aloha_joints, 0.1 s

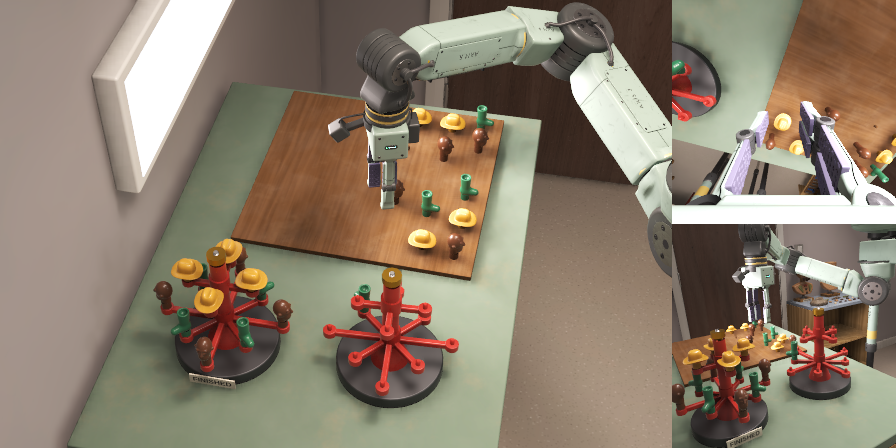R joints 49 107 -71 100 -70 105 29, 692 37 151, 1 -1 -100, 47 -88 1, 40. Torso joints 618. Base. Camera 300 1208 1320, 26 -65 -71, -93 -36 -2
[0.850, 1.871, -1.242, 1.751, -1.214, 1.826, 0.503, 0.33, 0.618, 0.000, 0.000, 0.000]

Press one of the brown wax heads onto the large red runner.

[0.954, 1.870, -1.288, 1.755, -1.227, 1.782, 0.535, 0.33, 0.619, 0.000, 0.000, 0.000]
